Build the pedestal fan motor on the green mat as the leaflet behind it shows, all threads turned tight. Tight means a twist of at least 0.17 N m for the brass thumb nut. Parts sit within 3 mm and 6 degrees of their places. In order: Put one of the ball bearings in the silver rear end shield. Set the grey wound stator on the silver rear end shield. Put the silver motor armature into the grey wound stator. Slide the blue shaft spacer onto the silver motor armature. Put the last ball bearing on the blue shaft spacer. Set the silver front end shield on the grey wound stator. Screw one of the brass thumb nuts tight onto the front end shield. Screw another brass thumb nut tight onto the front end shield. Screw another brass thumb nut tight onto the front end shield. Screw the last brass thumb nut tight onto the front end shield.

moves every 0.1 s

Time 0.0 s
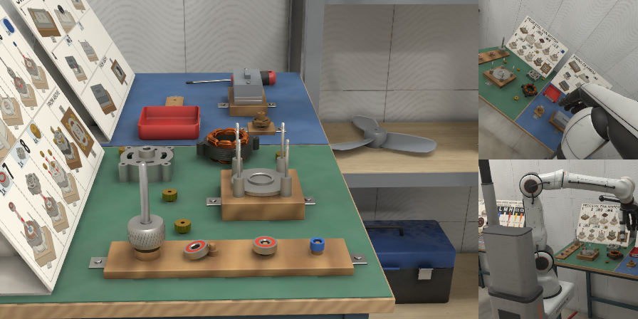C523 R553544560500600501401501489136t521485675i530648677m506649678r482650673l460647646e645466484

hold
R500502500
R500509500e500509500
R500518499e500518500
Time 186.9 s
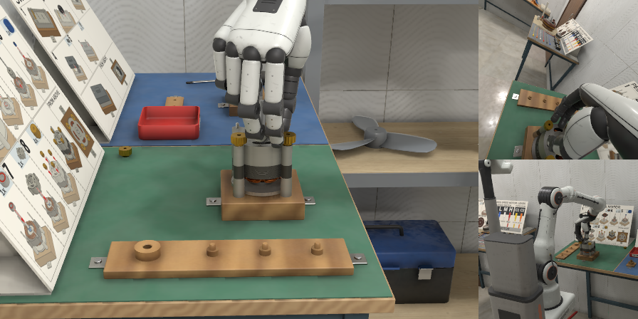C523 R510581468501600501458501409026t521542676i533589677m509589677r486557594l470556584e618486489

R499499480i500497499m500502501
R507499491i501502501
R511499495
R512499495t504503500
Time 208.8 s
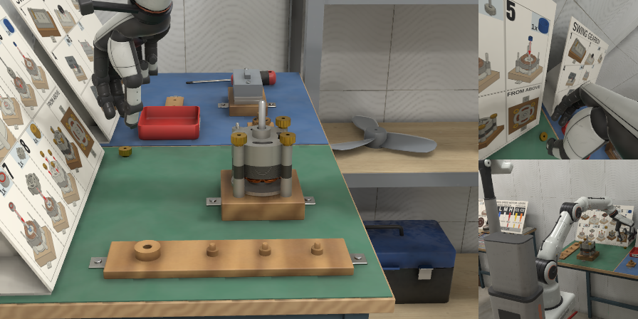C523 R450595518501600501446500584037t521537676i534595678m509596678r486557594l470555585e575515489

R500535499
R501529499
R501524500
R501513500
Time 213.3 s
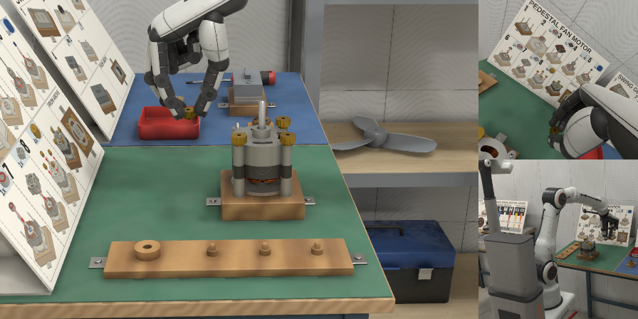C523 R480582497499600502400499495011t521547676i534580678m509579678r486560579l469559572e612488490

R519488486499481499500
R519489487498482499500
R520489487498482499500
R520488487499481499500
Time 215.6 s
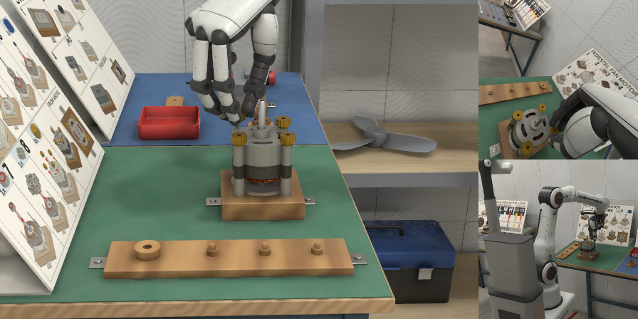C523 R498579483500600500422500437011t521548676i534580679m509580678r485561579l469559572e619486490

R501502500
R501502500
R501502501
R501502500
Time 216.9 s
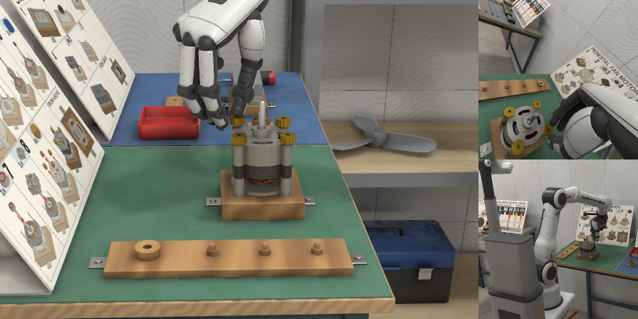C523 R493581485500600501423501436016t521545676i533582678m509582678r485561579l469559572e613488492

R498499492t500494500i500510500m500510500r500499502l500499502
R505499491t501494500r500497509l501497508
R508499491t502495500i500506500m500506500r500498506l501498506
R509499491t504498500r500499504l502497505
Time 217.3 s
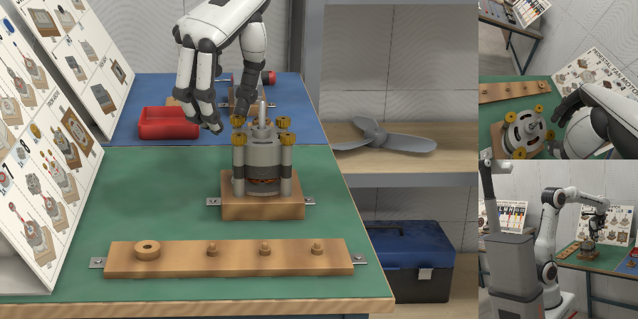C523 R494581482500600501423501436035t517534677i534591678m509591678r486558586l469557579e614488491

R509499491t505501500r500498505l501498504
R508499490t506504500l501498504
R508499490t506507499r500499504
R509499493t504508499r500500503l500501502
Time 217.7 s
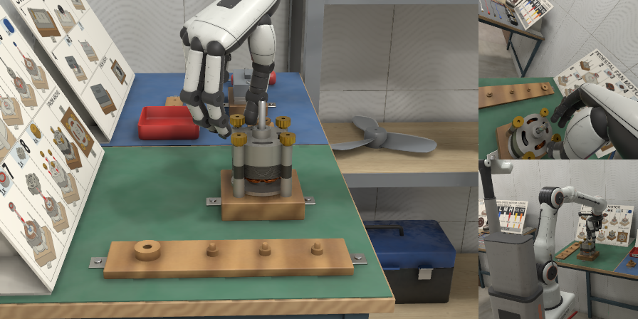C523 R497581479500600502423501436037t517532677i534591678m509591678r486556591l470554583e617487490

R517499503t507510499r500501502
R524499513t510510499r500501502l500501502
R516499515
R504500512t499501500i500488497
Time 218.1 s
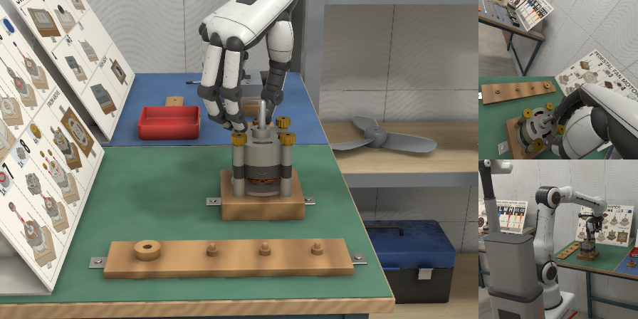C523 R502581482499600501423499436030t525543676i534592679m509597679r486557594l469555585e623485490

R496501511t497500501i500497499
R494501512t496500501m499492498
R494500512m499491497
R494499511t499500500m500492497
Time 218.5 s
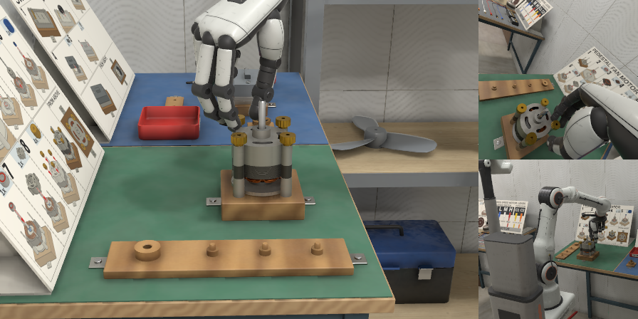C523 R500581486500600500423500436029t521542677i535595679m508590677r486557594l469555585e619486491

R494500512m500495498
R492500510i498494499m500501501
R486500497i498491498m500503501
R482500484i498491498
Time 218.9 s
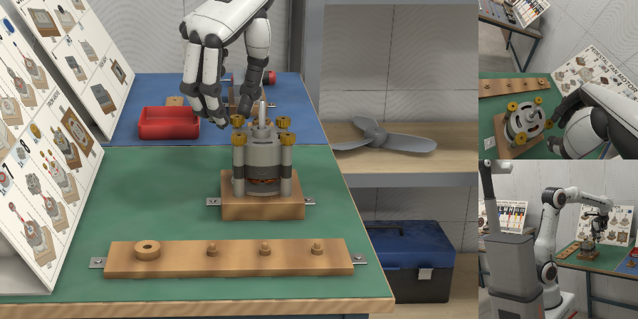C523 R494581487500600501423501436026t521542677i533590678m509590677r486557594l469555585e615487492

R490499482i500497499
R502499488i500501500
R508498491i501502501
R509499491t504503500
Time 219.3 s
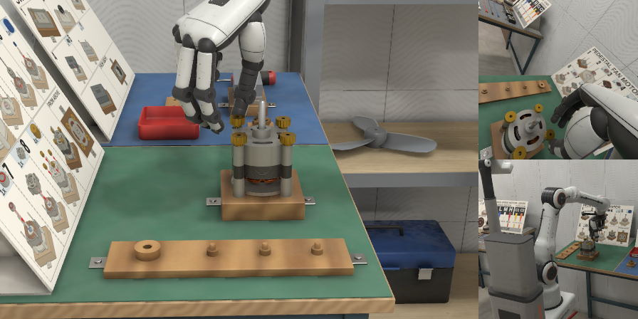C523 R494581482500600502423501436031t516538677i534590678m509590677r486557594l469555585e614488491

R509499490t506505499i500501500
R509499489t509507499
R509499488t510510499
R509499491t509513498
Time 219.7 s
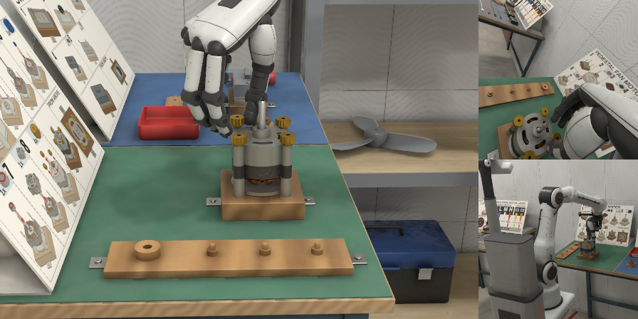C523 R497581479500600502423501436034t517535678i533590678m509590677r486557594l470555585e617486490

R516499503t509514497
R523499513t512514497
R516499513
R502499512t498498501m500499500
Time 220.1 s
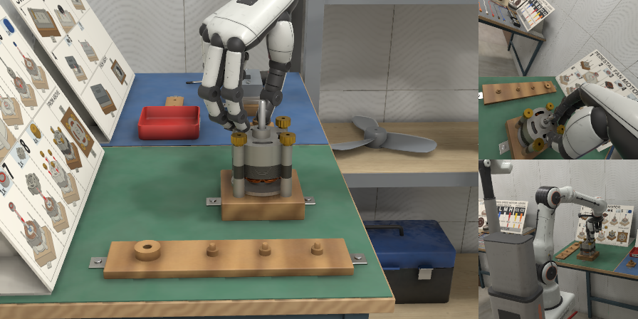C523 R503581482499600501423500436024t527549675i533591678m509597679r486557594l470555585e623485490

R495500512t495494502m500494499
R494500512t495494502m499492498
R494500511m499491497
R494500511i500499500m499491497
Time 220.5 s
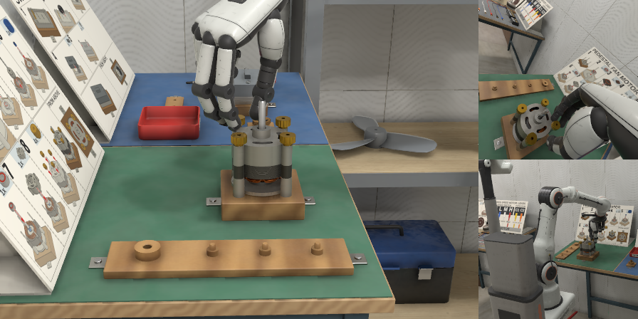C523 R500581486500600500423500436029t522542677i534595679m509590678r486557594l470555585e619486491

R493500512m500494498
R492500510i499494499m501500500
R486500497i498491498m501503501
R482500484i498491498m500504501
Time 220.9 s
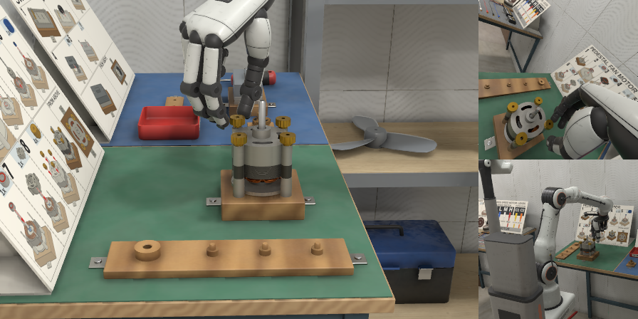C523 R495581488500600500423500436026t522542677i534591678m509588677r486557594l470555585e615487492

R490500482i499497500
R501499488i500501501
R507498492i501502500
R508499492t504504499i501502500
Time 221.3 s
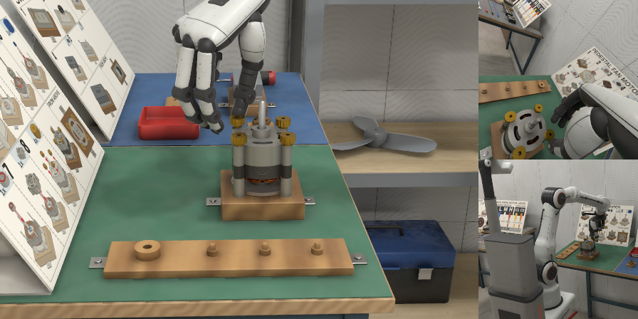C523 R494581482500600502423501436031t516538677i534590678m509591678r486557594l470555585e614488491

R506499493t506505499
R504499495t508507499
Rt509509498
Rt511511498
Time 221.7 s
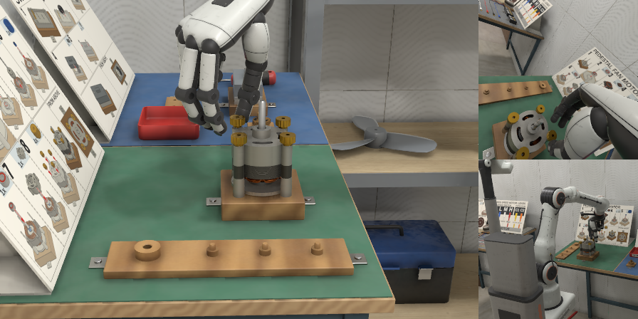C523 R494581482500600502423501436034t516536677i534591678m509591678r486557594l470555585e615487490

Rt511512498
Rt511514498
Rt511515498
Rt510517497
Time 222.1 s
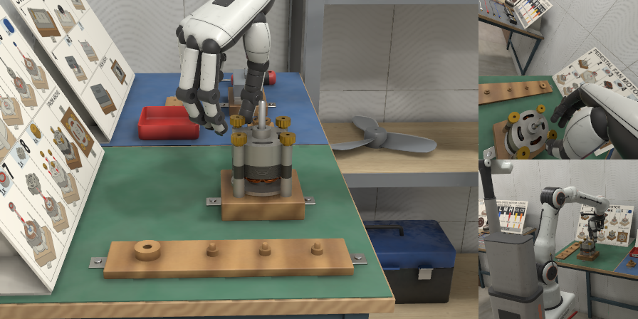C523 R495581482500600501423501436034t522535678i534591678m509591678r486557594l470555585e615487490

Rt509518497
R503499493t506519496
R505499490t504520495
R506499489t503521495
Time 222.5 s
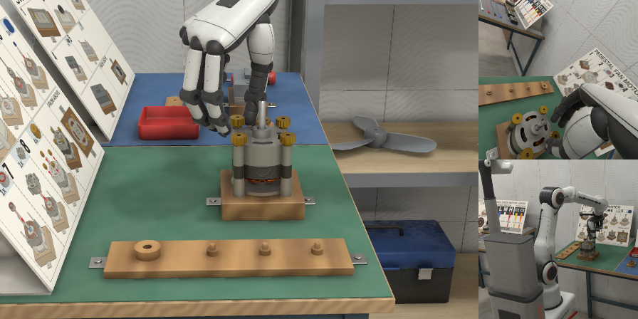C523 R496581480500600502423501436033t521537678i534591678m509591678r486557594l470555585e616487490

R507499489t505522495
R515498498t508522495
R523498509t510522495
R517498512t513518495
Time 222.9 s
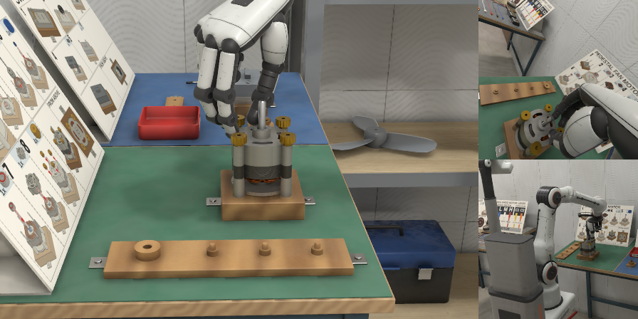C523 R502581481499600501423500436018t527557673i534601680m509593678r486557594l470555585e622485490

R506500512t500497501i499488498
R496500512t495486504
R494501512t494484504i500499500m500492498
R494501511i500501500m500491498
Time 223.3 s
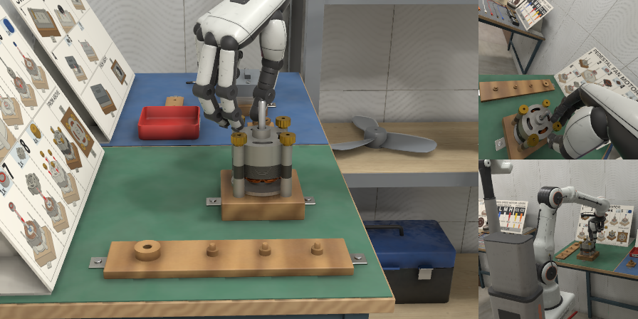C523 R500581485500600501423500436027t523545676i534592679m509594679r486557594l470555585e620486491

R494500511m500492498
R494500512m500494498
R493500511i499494499m500499500
R487500499i498492498m500502501
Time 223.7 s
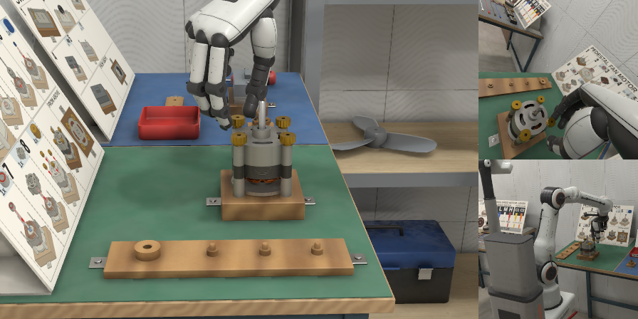C523 R497581488500600501423500436027t522543676i534595679m509588677r486557594l470555585e617487492

R482500485i498491498m500503501
R489499482i499496499
R500499487i501501500m500502500
R507498491
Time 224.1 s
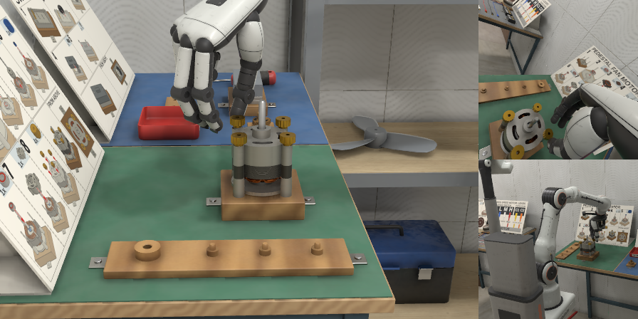C523 R493581483500600501423501436029t517539677i533589677m509591678r486557594l470555585e613488491

R509499491
R509500490t506505500
R509499489t508507499
R509499489t510510499
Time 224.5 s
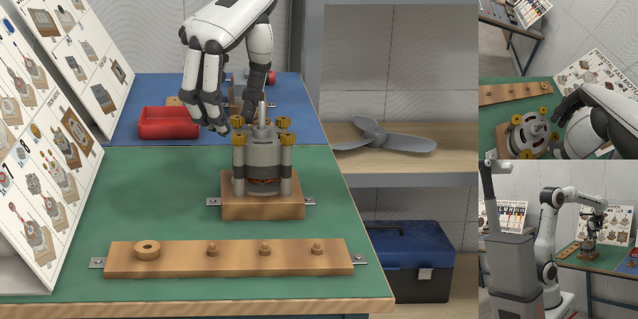C523 R496581480500600501423501436035t519534678i534590678m509591678r486557594l470555585e616487490

R509499490t509513498
R515499501t508514498
R523499512t512515498
R517499514t513511498
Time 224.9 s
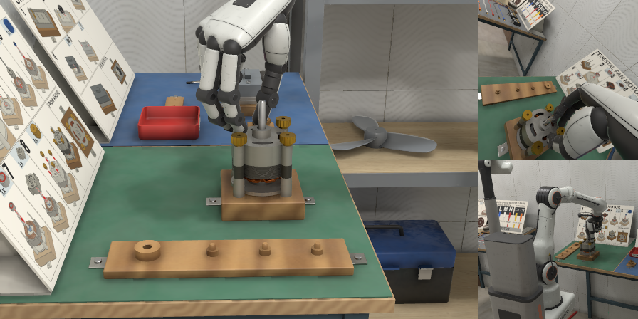C523 R503581481499600501423500436023t526548676i534590678m509594679r486557594l470555585e622485490

R503499512t500499500
R495500512t495494501m499494498
R493500512t495493501m499492498
R494500512t497496501m499491498
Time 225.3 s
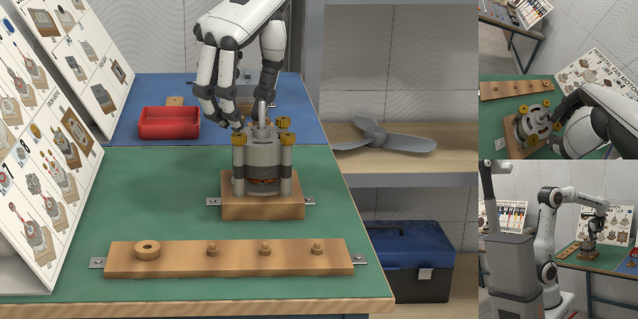C523 R500581485500600501423500436028t522543676i534592678m509594679r486557594l470555585e620486491

R494499511m500492498
R494499512i499497500m500494498
R492500511i498494499m500499499
R487500499i497492499m500503501
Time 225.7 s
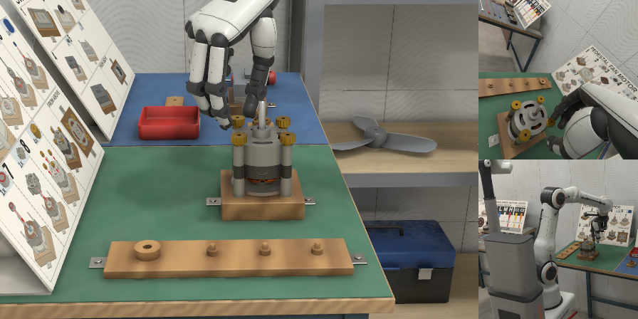C523 R497581489500600501423500436027t522542677i534595679m509587677r486557594l470555585e617487492

R482500485i498491498
R489499481
R500499487i501501500m500501500
R507498492
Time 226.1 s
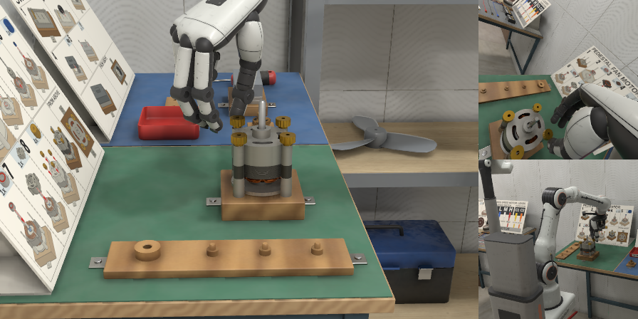C523 R493581483500600501423501436029t517539677i533589678m509590678r486557594l470555585e613488491

R509499491
R509500490t506504499i500501500
R509500489t509506499
R509499489t510510498
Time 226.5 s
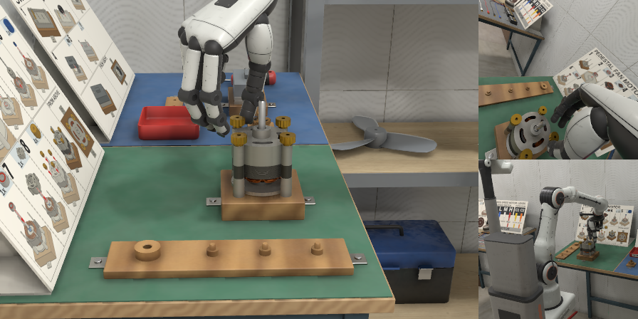C523 R496581480500600501423501436035t519534678i534590678m509591678r486557594l470555585e616487490

R509499490t510513498
R516498501t508514498
R523498512t511515498
R518498514t513512498
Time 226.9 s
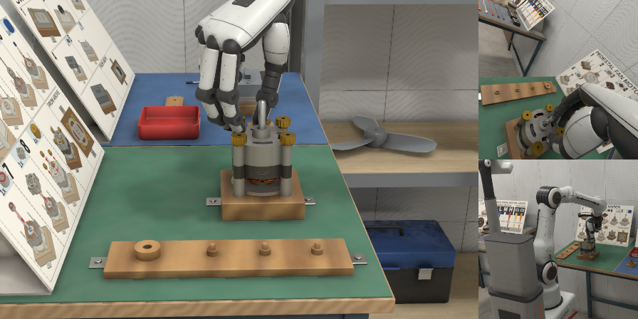C523 R502581481499600501423500436024t526547676i534591678m509594679r486557594l470555585e622485490

R503499513t500499500
R495501512t495494501
R494501512m499492498
R494500512t497496501m499491498
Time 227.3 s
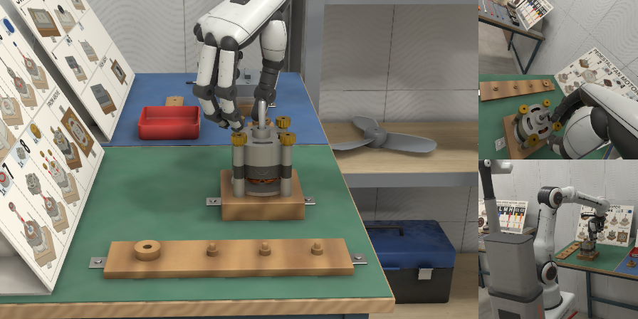C523 R500581485500600501423500436028t522543676i534592678m509594679r486557594l470555585e620486491

R494499511m500491497
R494499512m500494498
R493499511i499494499m500501500
R487500499i498491499m500503501
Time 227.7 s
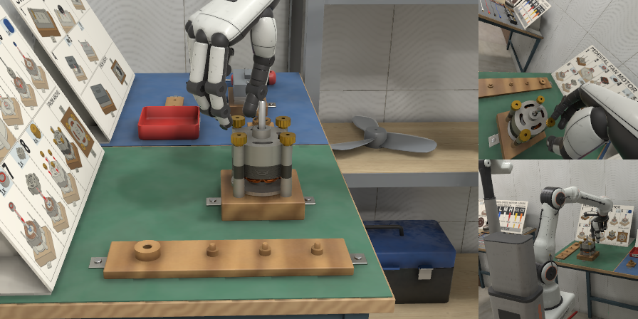C523 R497581489500600501423500436028t522542677i535595679m509588677r486557594l470555585e617487492

R482500485i498490498m500504501
R489500481i499496499
R500499487i500501500
R507498492i501503501
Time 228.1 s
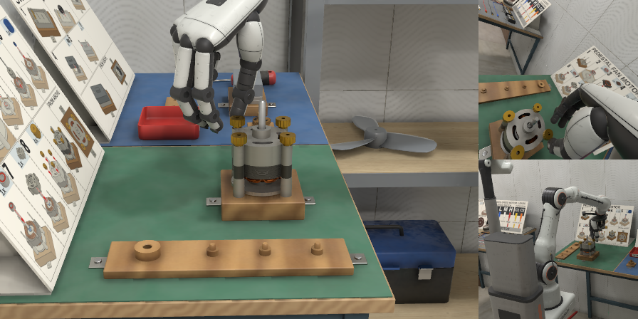C523 R493581483500600502423501436029t517539677i533589678m509591678r486557594l470555585e613488491

R508499492
R506500493t506505499
Rt508507499
Rt510509499
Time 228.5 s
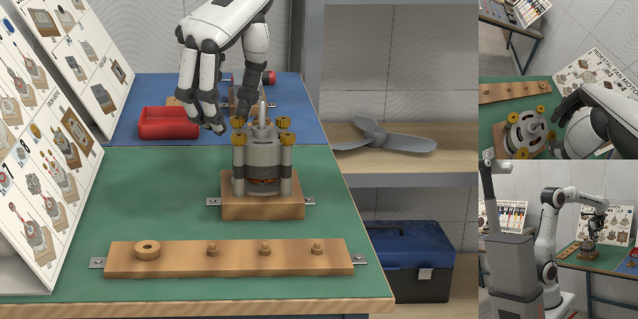C523 R494581482500600502423501436033t515536677i534590678m509591678r486557594l470555585e615487490

R502499497t511510499
Rt512512498
Rt512513498
Rt511515497
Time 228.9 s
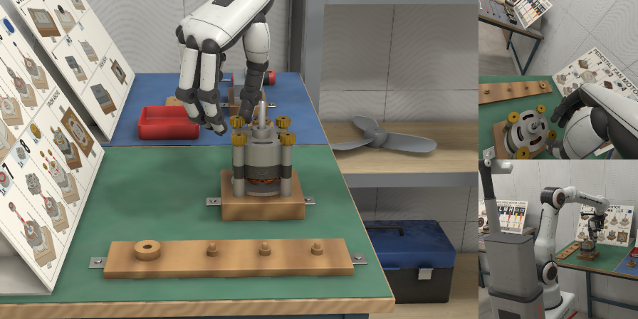C523 R495581482500600502423501436034t521535678i534590678m509591678r486557594l470555585e615487490

Rt509517497
R502499495t507518496
R504499492t505519496
R506499489t503520495
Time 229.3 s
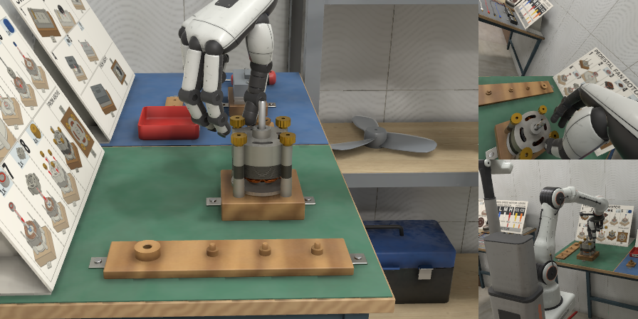C523 R496581480500600502423501436033t523536678i534590678m509591678r486557594l470555585e616487490

R506498488t504521495
R511498493t506522495
R520498505t509523495
R521498512t512521495
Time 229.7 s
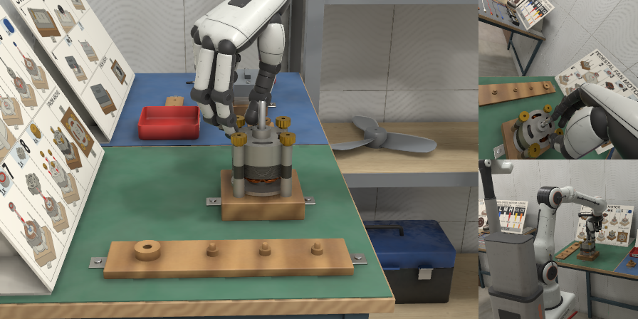C523 R501581481499600501423500436020t524554674i534601680m509591678r486557594l470555585e621486490

R511499512t510511497i499493498
R502500511t497490503i499485497
R497500512t494484504i498480495m500496499
R496500512t493485503i499489497m500494498
